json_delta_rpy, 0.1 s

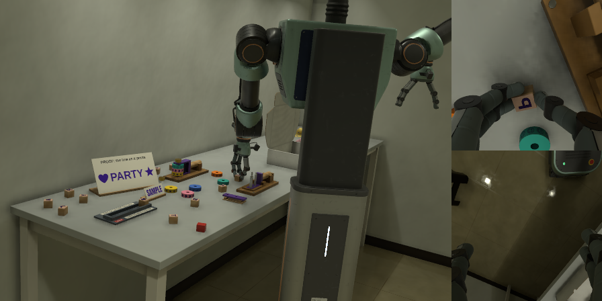R 447 -463 1157, 0 0 -100, 0 100 0, 126, tips 0 -75 146, 12 74 147, -12 74 147. L 563 195 789, 0 0 -100, -90 -44 0, 16, tips 0 17 144, 12 -11 145, -12 -21 147. Base. Camera -1437 369 1346, 97 -5 -22, -3 -100 8

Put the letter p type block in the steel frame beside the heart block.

{"left": {"position": {"x": -1.0, "y": 0.4, "z": 8.4}, "rotation": {"roll": 0.1, "pitch": 0.1, "yaw": -1.0}, "grip": 0.00}}
